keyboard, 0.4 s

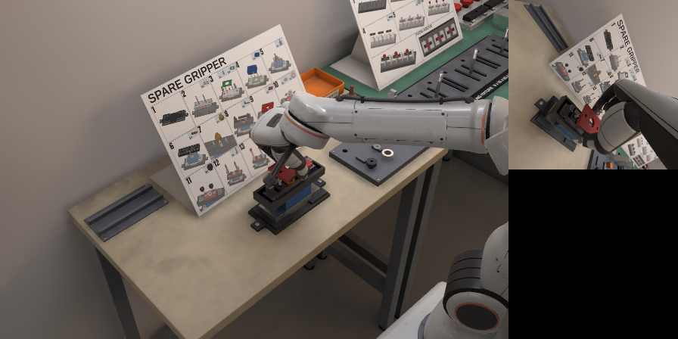R 43 815 915, 30 91 28, -67 -1 75, 32, tips 21 30 177, 21 104 178, 9 64 89, -15 61 79, -31 59 72. Base. Camera 942, -3 67 74, 100 4 0

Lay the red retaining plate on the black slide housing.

> a1 f2 x15
